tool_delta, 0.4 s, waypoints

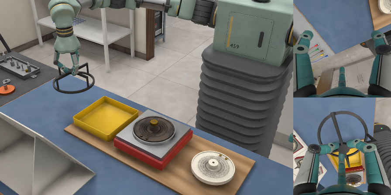R -294 612 1097, 1 100 0, 99 -1 16, 25, tips 0 -17 144, 20 10 145, -20 10 145. L 435 540 569, 0 100 0, -82 0 57, 142, tips 0 82 147, 71 -41 147, -71 -41 147. Base. Camera 779, 0 56 83, 100 0 0

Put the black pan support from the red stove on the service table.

R517484587501501500485t500516491i472487483m528487483 L500500500500500500500 B500500500
